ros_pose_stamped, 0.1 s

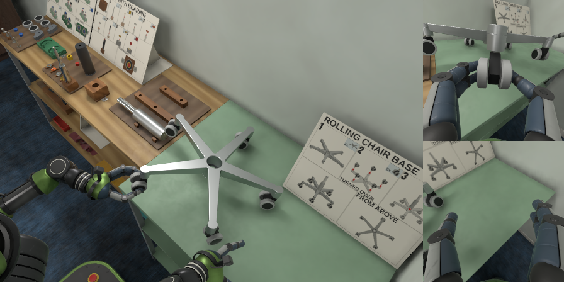R 450 -434 144, 64 -51 -57, -62 -79 0, 126, tips 0 -75 146, 12 74 147, -12 74 147. L 437 -5 119, 81 -55 -20, -56 -83 2, 43, tips 0 30 145, 12 -30 146, -12 -30 146. Base. Camera 197 -565 1033, 45 43 -78, 68 -73 -1
right_pose: {position: {x: 0.4499, y: -0.4343, z: 0.1444}, orientation: {x: 0.838, y: -0.289, z: 0.437, w: 0.152}}
right_gripper: {position: 0.1261}
right_thumb: {thumb_x: 0.0000, thumb_y: -0.0749, thumb_z: 0.1456}
right_index: {index_x: 0.0115, index_y: 0.0737, index_z: 0.1467}
right_middle: {middle_x: -0.0115, middle_y: 0.0737, middle_z: 0.1467}
left_pose: {position: {x: 0.4365, y: -0.0052, z: 0.1191}, orientation: {x: 0.741, y: -0.222, z: 0.603, w: 0.192}}
left_gripper: {position: 0.0427}
left_thumb: {thumb_x: 0.0000, thumb_y: 0.0302, thumb_z: 0.1445}
left_index: {index_x: 0.0115, index_y: -0.0295, index_z: 0.1457}
left_middle: {middle_x: -0.0115, middle_y: -0.0297, middle_z: 0.1459}
base: {forward: 0.0000, left: 0.0000, turn_left: 0.000}

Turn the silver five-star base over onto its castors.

right_pose: {position: {x: 0.4498, y: -0.4345, z: 0.1444}, orientation: {x: 0.839, y: -0.289, z: 0.436, w: 0.152}}
right_index: {index_x: 0.0115, index_y: 0.0736, index_z: 0.1468}
right_middle: {middle_x: -0.0115, middle_y: 0.0736, middle_z: 0.1468}
left_pose: {position: {x: 0.4532, y: -0.0196, z: 0.0685}, orientation: {x: 0.799, y: -0.242, z: 0.526, w: 0.163}}
left_gripper: {position: 0.0276}
left_thumb: {thumb_x: 0.0000, thumb_y: 0.0031, thumb_z: 0.1351}
left_index: {index_x: 0.0115, index_y: -0.0095, index_z: 0.1417}
left_middle: {middle_x: -0.0115, middle_y: -0.0050, middle_z: 0.1370}
base: {forward: -0.0001, left: 0.0001, turn_left: 0.000}
